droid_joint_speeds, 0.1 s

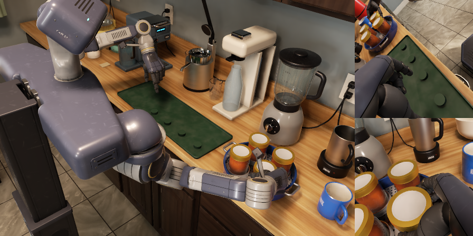R joints -19 39 80 105 20 -99 -12, 502 -308 86, 37 67 -64, 88 -47 1, 64, tips 15 6 125, 21 83 125, 4 86 126, -13 84 122, -27 81 109. L joints 59 89 -83 69 123 -94 -86, 481 298 149, 1 1 -100, 17 99 1, 60, tips 15 5 125, 15 -98 126, 6 -43 74, -10 -40 66, -22 -40 59. Torso joints 630. Base. Camera -192 -668 841, 52 61 -60, 77 -64 2

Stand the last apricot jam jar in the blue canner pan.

[0.00, 0.00, 0.00, 0.00, 0.00, 0.00, 0.00, 0.30, -0.007, -0.117, -0.001, 0.004, 0.062, 0.001, -0.001, 0.052, 0.001, 0.002, 0.032, 0.001, 0.000, 0.027, 0.000, 0.00, 0.00, 0.00, 0.00, 0.00, 0.00, 0.00, 0.36, 0.000, 0.000, 0.000, 0.000, 0.000, 0.000, 0.000, 0.000, 0.000, 0.000, 0.000, 0.000, 0.000, 0.000, 0.000, 0.000, 0.000, 0.000, 0.00]
